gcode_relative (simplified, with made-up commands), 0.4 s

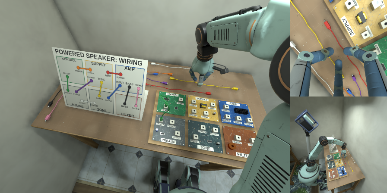R 498 34 114, 3 -22 -97, -45 87 -21, 26, tips 0 -21 146, 18 10 146, -19 10 147. Base. Camera 49 224 595, 53 11 -84, 20 -98 0

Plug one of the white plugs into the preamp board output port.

G91 G1 X86.4 Y-33.8 Z-0.7 A-16.0 B-0.5 C0.3 S26.0
